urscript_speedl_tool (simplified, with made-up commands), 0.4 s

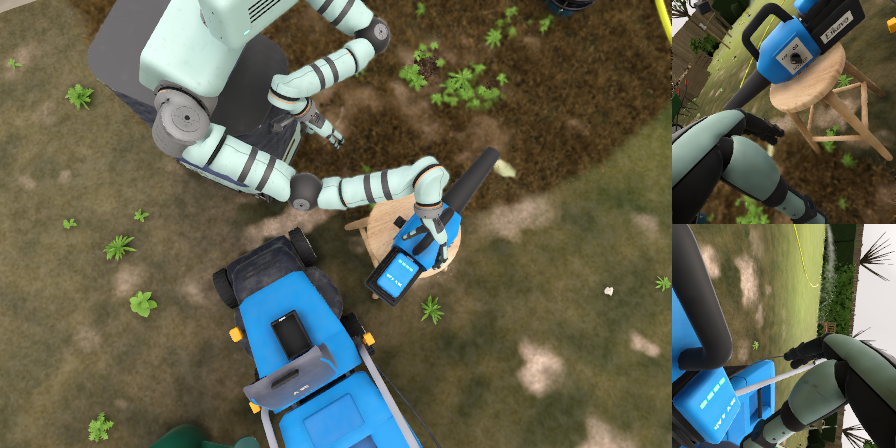R 197 988 108, -41 76 -50, 75 -4 -66, 81, tips 12 -10 103, 18 90 104, 4 89 105. L -52 1085 440, 0 100 0, -92 0 40, 81, tips 13 10 103, 18 -89 104, 3 -89 105. Camera 1680, -1 98 18, 100 1 0

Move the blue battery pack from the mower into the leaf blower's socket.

halt
